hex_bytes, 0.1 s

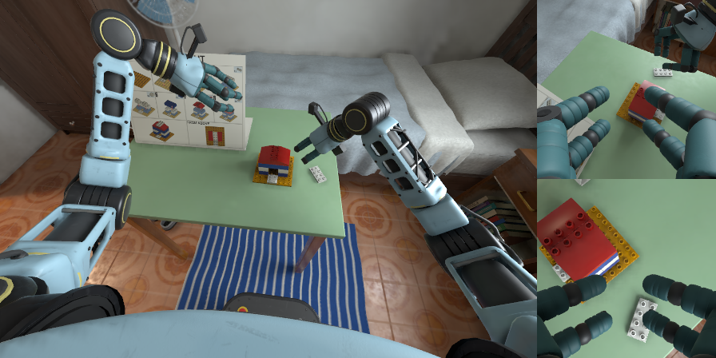R 115 435 418, -35 86 39, 74 0 67, 27, tips 19 -23 112, 19 20 111, -19 22 113, -19 -20 111. L -94 276 443, 72 64 27, 35 0 -94, 31, tips 19 24 131, 19 -23 131, -19 -24 131, -19 24 131. Base. Camera 1261, 0 82 58, 100 0 0

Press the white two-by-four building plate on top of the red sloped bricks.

78384F8597927E18B5A8F800800800800800800800800800800800800800800800800800800B7A800800800800800800800800800800800800800800800
